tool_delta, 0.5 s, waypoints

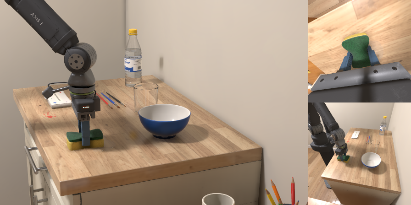R -188 538 1303, 1 100 0, -28 1 96, 44. Camera 559, 0 32 95, 100 -1 0

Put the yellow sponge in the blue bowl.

R488561501500500500498
